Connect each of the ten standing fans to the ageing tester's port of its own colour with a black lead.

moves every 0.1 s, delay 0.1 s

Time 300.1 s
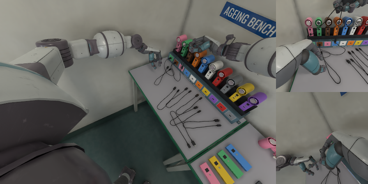C556 R580615417415548520524501597000t524549633i528565636m509556578e629540279 L536659421534586463428499431012t521465653i523419655m508446593e410583358

R499483501496521488500 L498507506497478497500e488491499
R496483503495523488500 L499509506496476497500e490496497
R487486504495523489500i502490494 L500508505497478497500e491505494
R479489504496521492500 L500506504497482497500
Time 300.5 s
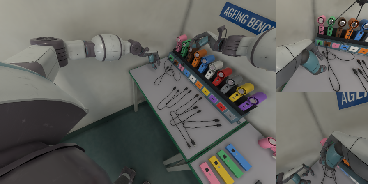C555 R580610419430561538549501587000t524549633i528565636m509556578e633531276 L537662423546583470450497414012t521465653i523419655m508446593e407581358

R473498501498515496500 L500505503498487498500
R471504499501508501500 L501502503499491498500
R473512498503502504500e502534500 L501501502500495499500
R477518498504499506500e502542498
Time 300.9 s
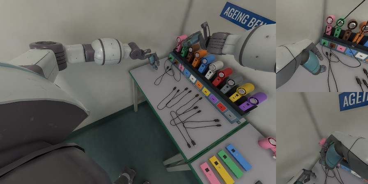C555 R569610419440563549564500577000t525549633i529565636m509556578e632535276 L537663425554581477465496406012t521465653i523419655m508446593e405585355

R478522499505496507500e502550496 L501499500
R479524500506495508500e501557493
R480526500506494508500e499563491
R483524501507494508500
